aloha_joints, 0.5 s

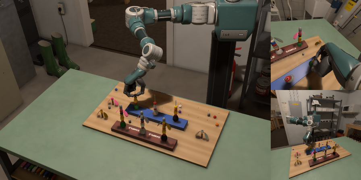R joints 108 78 -112 104 -125 80 -69, 534 -458 111, 26 10 -96, 25 -97 -4, 4, tips 18 33 107, 18 58 108, 7 45 65, -10 42 57, -22 41 52. Torso joints 623. Base. Camera 1659 -247 1054, -77 -14 -62, -13 99 -6
[1.892, 1.369, -1.950, 1.823, -2.190, 1.399, -1.198, 0.04, 0.018, 0.033, 0.107, 0.018, 0.058, 0.108, 0.007, 0.045, 0.065, -0.010, 0.042, 0.057, -0.022, 0.041, 0.052, 0.623, 0.000, 0.000, 0.000]

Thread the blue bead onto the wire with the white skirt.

[1.887, 1.462, -1.946, 1.876, -2.221, 1.382, -1.228, 0.19, 0.017, 0.024, 0.107, 0.017, 0.070, 0.107, 0.007, 0.044, 0.071, -0.010, 0.040, 0.062, -0.022, 0.040, 0.056, 0.623, 0.000, 0.000, 0.000]
